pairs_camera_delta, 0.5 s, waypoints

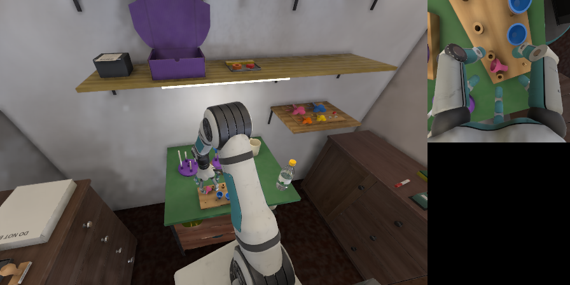R -28 239 922, 15 79 59, -88 38 -29, 85, tips 0 -50 147, 48 -15 147, 30 41 147, -30 41 146, -48 -16 147. Base. Camera 1669, 0 -76 -66

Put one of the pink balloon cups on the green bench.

position x=+20 y=-16 z=+35 rotation rx=-6.5 ry=-18.2 rz=-17.4 thumb thumb_x=+0 thumb_y=+0 thumb_z=+0 index index_x=+0 index_y=+0 index_z=+0 middle middle_x=-1 middle_y=-1 middle_z=+0 ring ring_x=-1 ring_y=+0 ring_z=+0 little little_x=+0 little_y=+0 little_z=+0
